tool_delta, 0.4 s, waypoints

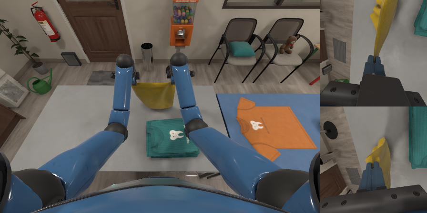R 83 584 579, -1 94 34, 1 34 -94, 4. L -160 584 569, -1 94 34, 1 34 -94, 4. Base. Head 0 56. Camera 1713, 0 83 56, 100 0 0

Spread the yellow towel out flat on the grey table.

R500493480500500500496 L500493480500500500497 B500500500 E499500
